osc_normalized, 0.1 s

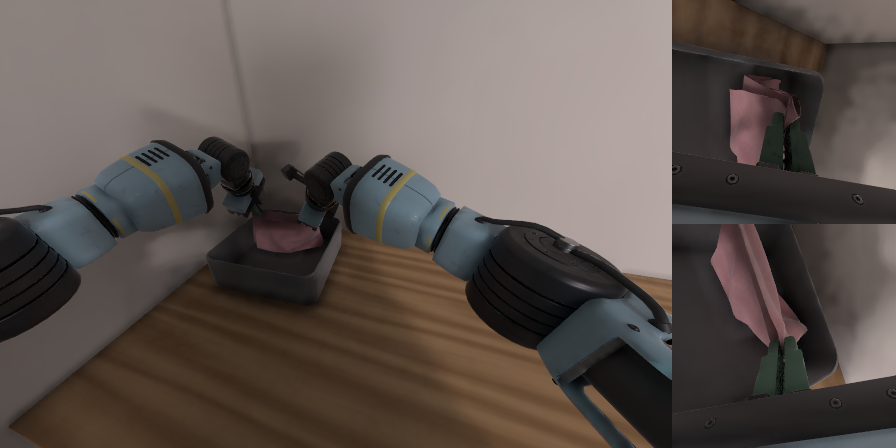R 769 67 899, 62 27 -74, 77 -35 53, 4. L 810 218 900, 58 1 -82, 79 -26 56, 4. Base. Head 0 30. Camera 249 0 1180, 87 0 -50, 0 -100 0

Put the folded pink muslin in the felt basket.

[-0.059, 0.019, -0.044, 0.000, 0.056, 0.013, 0.97, -0.060, 0.018, -0.043, 0.012, 0.055, 0.000, 0.98, 0.000, 0.000, 0.000, 0.000, 0.000]
